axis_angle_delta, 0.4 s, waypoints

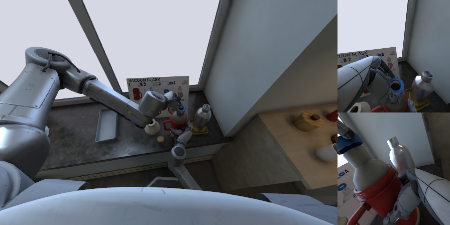R 516 -44 99, 81 39 -44, 43 -90 -1, 94, tips 9 -6 133, 26 105 137, 7 103 136, -10 102 132. L 523 -35 276, 5 -56 -83, -99 -11 2, 30, tips 13 -17 134, 16 -79 135, 7 -47 71, -11 -45 62. Base. Head 3 54. Camera 127 5 771, 58 3 -81, 5 -100 0

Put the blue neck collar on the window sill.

right position: 0.0 0.0 0.1; rotation: -0.84 -0.55 -0.02 0.2; gripper: 8.0; thumb: -1.3 3.9 0.0; index: -0.1 -1.1 0.2; middle: -0.1 -1.7 -0.1; ring: 0.1 -0.5 0.0
left position: -0.9 1.6 4.6; rotation: -0.04 0.00 1.00 1.5; gripper: 1.5; thumb: 0.0 -1.1 -0.1; index: 0.1 1.2 -0.2; middle: 0.0 -0.1 -0.3; ring: 0.0 -0.2 -0.2
base: 0.0 0.0 0.0
